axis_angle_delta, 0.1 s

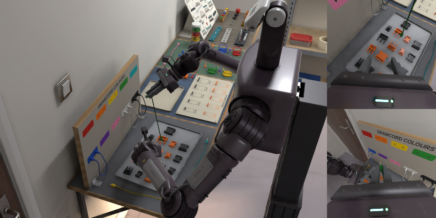R 501 -119 330, 65 50 -57, 60 -80 -1, 10. L 479 -7 91, 28 -59 -76, -90 -43 0, 56. Base. Camera 23 1070 1276, 26 -74 -63, -94 -33 0

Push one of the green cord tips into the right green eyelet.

right position: 0.0 0.0 0.0; gripper: 0.0
left position: -0.4 -4.6 -0.7; rotation: -0.13 -0.27 -0.95 2.1
base: 0.0 0.0 0.0
